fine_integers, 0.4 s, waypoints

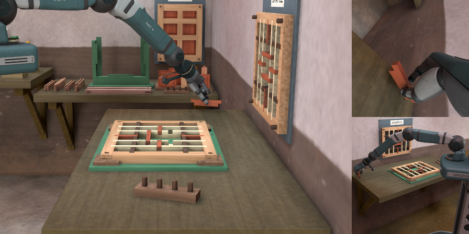R 830 -123 41, 24 -47 -85, 89 46 0, 0, tips 16 35 124, 16 57 126, 6 44 68. Base. Camera -569 -1422 413, 67 71 -22, 73 -69 1
83041,-12258,4102,13748,22496,-3953,17,1567,3529,12352,1587,5711,12555,637,4381,6793,0,0,0

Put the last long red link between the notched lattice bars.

79035,-14743,8584,15068,22263,-3753,0,1674,4598,11995,1790,4453,12091,641,4392,6342,1,0,0
